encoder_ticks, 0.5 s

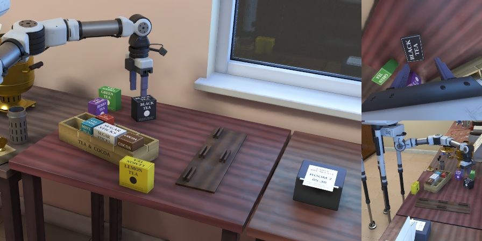R joints -25 99 95 60 79 90 -7, 891 -59 120, -2 -1 -100, -46 -89 2, 65. Torso joints 565. Base. Camera -468 -976 750, 80 44 -41, 50 -86 5
1764,3169,3127,2728,2949,3078,1965,65,565,0,0,2048

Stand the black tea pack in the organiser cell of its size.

1846,3149,3140,2562,2967,3077,2093,65,565,0,0,2048
